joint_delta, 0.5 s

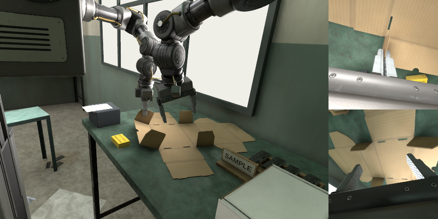R joints 95 3 -113 119 -70 -25 126, 439 -33 140, 32 9 -94, -93 21 -29, 100. L joints 88 27 -120 118 -64 -15 -14, 403 203 64, -1 1 -100, -22 -98 -1, 3. Torso joints 799. Base. Camera 95 -570 372, 44 84 -33, 89 -45 6

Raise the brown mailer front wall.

R500501501496502502495500 L480327447054390950225497 B500500500
